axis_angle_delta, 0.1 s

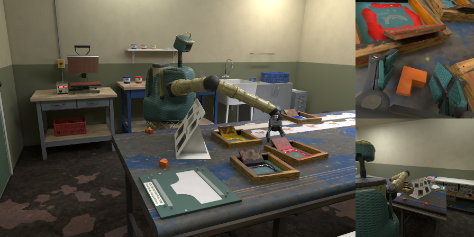R 873 -643 33, 4 -78 -63, -100 -6 1, 73. Base. Camera 716 -2390 597, -26 93 -26, 96 28 1

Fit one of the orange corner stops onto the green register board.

position: 0.0 0.1 0.1; gripper: 3.3
base: 0.0 0.0 0.0
